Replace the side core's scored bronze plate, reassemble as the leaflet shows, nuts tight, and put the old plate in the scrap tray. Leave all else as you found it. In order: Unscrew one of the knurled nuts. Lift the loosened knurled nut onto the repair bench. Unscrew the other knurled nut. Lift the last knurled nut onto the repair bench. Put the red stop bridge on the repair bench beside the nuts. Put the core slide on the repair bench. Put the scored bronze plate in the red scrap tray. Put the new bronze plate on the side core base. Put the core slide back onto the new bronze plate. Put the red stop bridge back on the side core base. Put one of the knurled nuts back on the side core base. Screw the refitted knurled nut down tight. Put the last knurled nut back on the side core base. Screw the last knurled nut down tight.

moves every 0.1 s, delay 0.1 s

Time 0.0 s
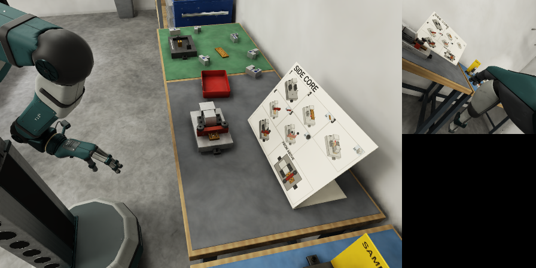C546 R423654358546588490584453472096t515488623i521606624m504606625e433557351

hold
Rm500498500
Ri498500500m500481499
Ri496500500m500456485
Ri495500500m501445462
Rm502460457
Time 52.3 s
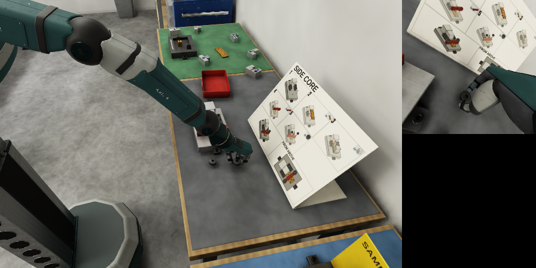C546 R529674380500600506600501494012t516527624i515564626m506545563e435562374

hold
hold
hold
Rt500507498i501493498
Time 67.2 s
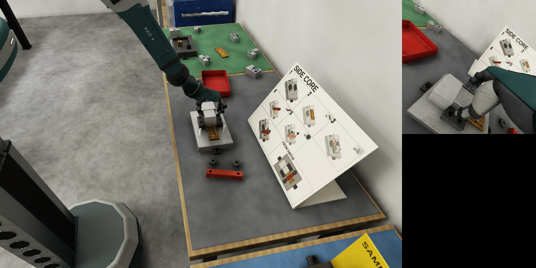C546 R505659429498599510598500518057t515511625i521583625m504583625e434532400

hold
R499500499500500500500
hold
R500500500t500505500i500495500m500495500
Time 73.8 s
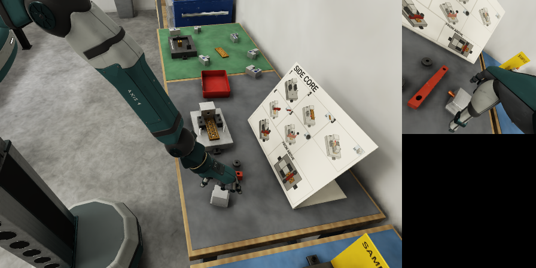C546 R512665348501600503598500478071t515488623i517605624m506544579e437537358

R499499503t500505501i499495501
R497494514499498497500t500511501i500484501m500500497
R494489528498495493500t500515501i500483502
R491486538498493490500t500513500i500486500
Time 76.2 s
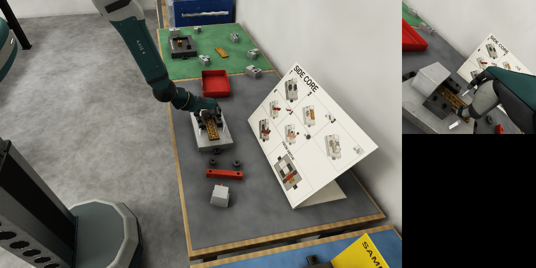C546 R505658418517598508596482520033t515514624i515580625m506544575e435531395

R506524501498501510500
R502524500
R500517499
R499509499
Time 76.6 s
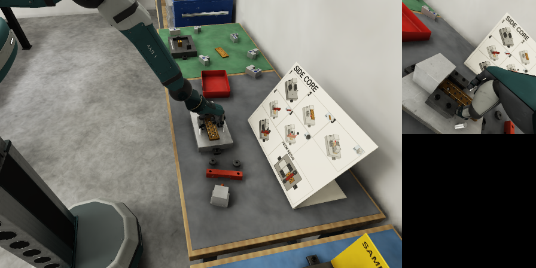C546 R507666418501600505598498519033t515514624i515580625m506544575e436539395

hold
R500501500500500500500
hold
hold
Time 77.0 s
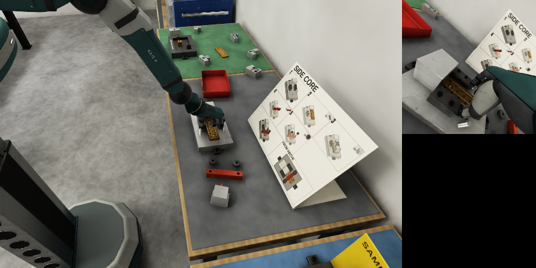C546 R507669418501600505598498518033t515514624i515580625m506544575e436541395

Rt500506500i500495500
hold
Ri500495500
Rt500505500i500495500
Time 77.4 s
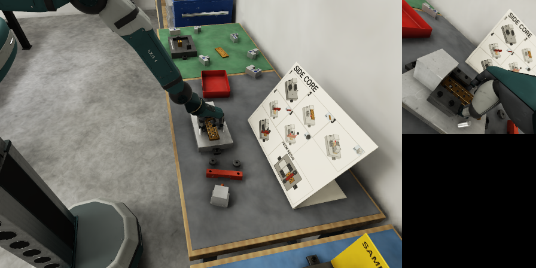C546 R507669418500600505598499518028t515517625i515576625m506544575e436541395

Ri500495500
Rt500505500i500495500
Rt500505500i500495500
Rt500504499i500497499
Rt501511498i501490498m500500498
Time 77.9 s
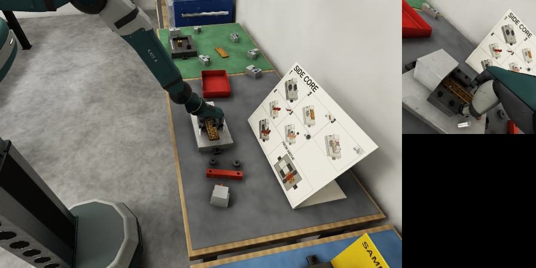C546 R507669418500600505598499518023t515519625i515571625m506544574e436541395

Rt501518496i502483495m500500497
Rt501521495i502481494m500500497
R501500499t501521495i502480494m500500497
R501499498i503481495m500500497
R501498498m500500497
R501497498m500500497
R501496499
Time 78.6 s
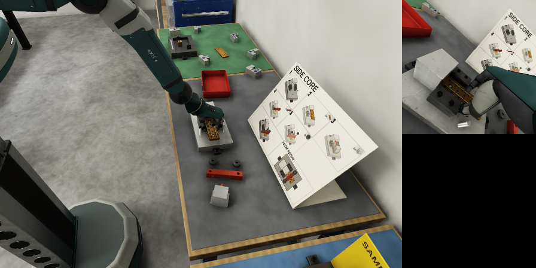C546 R507669418500600505598499518021t515520624i516569625m506544569e436541395

Rm500500497
R501495499
Rm500500497
hold
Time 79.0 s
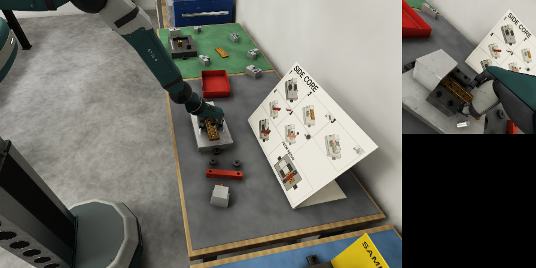C546 R507668418500600505598499518021t516520624i516569625m506544566e436540395

R500497500
Rm500501499
hold
hold
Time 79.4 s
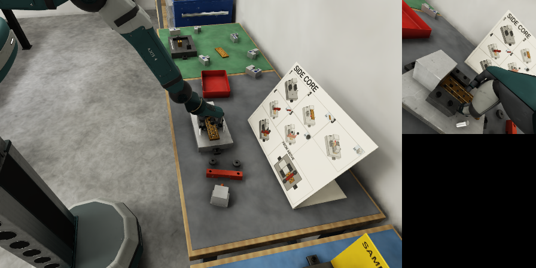C546 R507668418501600505598498518021t516520624i516569625m506544564e436540395

hold
R500497500
R500496500
R500496500
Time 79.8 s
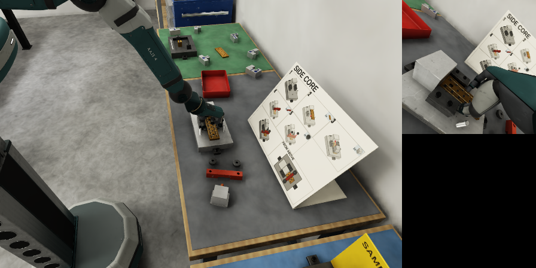C546 R507667418501600505598498518022t516520624i516569625m506545563e436539395

R500497500
R499497500
hold
hold
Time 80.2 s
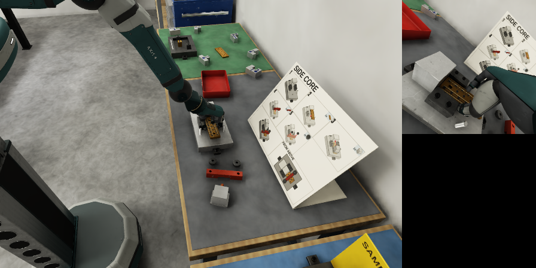C546 R507666418501600505598498518022t515520624i516569625m506545563e436538395

hold
R500499500501501500500t503520496
R499499499502502500500t503519496i502482495
R499496499
